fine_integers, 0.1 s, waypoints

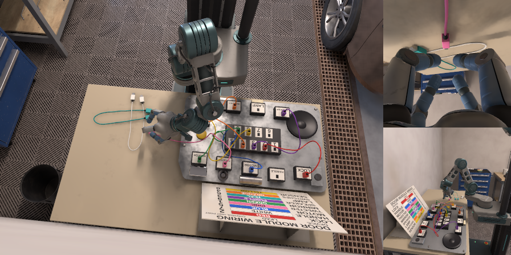R 443 -189 75, -13 -68 -73, 52 -67 53, 35, tips 0 -27 158, 27 0 158, 0 27 158, -27 0 158. Base. Camera 830 6 1074, -38 -3 -93, -11 99 1
44309,-18929,7466,23479,6040,-4187,3529,0,-2701,15755,2673,0,15767,0,2729,15762,-2726,0,15761,0,0,0

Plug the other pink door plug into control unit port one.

44317,-18932,7476,23491,6036,-4171,3529,0,-2736,15787,2708,0,15779,0,2760,15773,-2662,0,15731,8,3,-2
